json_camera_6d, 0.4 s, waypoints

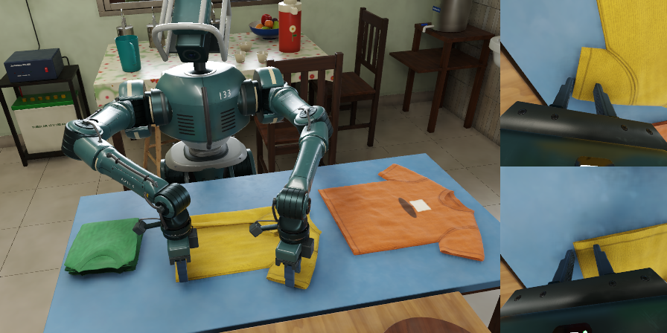R -164 252 1056, 3 86 52, -19 -50 84, 36. L 102 257 1030, 5 85 52, 38 -50 78, 39. Base. Camera 1578, -4 -85 -52
{"right": {"position": [-0.164, 0.252, 1.056], "rotation": [-0.981, 0.120, -0.150, -0.190, -0.505, 0.842], "gripper": 0.036}, "left": {"position": [0.102, 0.257, 1.030], "rotation": [-0.924, -0.158, 0.348, 0.378, -0.497, 0.781], "gripper": 0.039}, "base": [0.000, 0.000, 0.000]}

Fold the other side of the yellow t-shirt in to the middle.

{"right": {"position": [-0.163, 0.261, 1.061], "rotation": [-0.983, 0.117, -0.144, -0.184, -0.511, 0.840], "gripper": 0.036}, "left": {"position": [0.102, 0.265, 1.035], "rotation": [-0.923, -0.163, 0.348, 0.380, -0.508, 0.773], "gripper": 0.039}, "base": [0.000, 0.000, 0.000]}
